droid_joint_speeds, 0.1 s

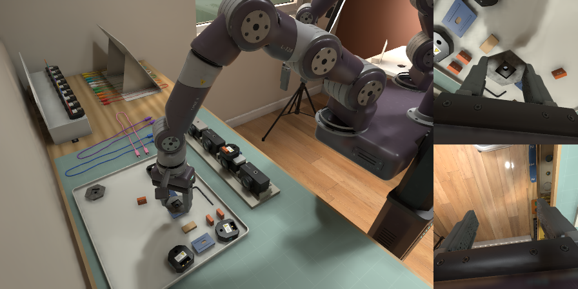R joints -39 20 14 107 0 39 39, 347 44 220, 0 0 -100, 0 100 0, 94. L joints 71 58 -7 100 0 29 -124, 205 613 86, 0 1 -100, 80 60 1, 55. Torso joints 770. Base. Camera -246 797 657, 65 -45 -62, -57 -82 0

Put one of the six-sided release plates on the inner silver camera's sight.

[0.00, 0.00, 0.00, 0.00, 0.00, 0.00, 0.00, 0.00, -0.44, -0.65, 0.23, 0.86, 0.03, -0.45, 0.30, 0.53, 0.000, 0.000, 0.000, 0.00]
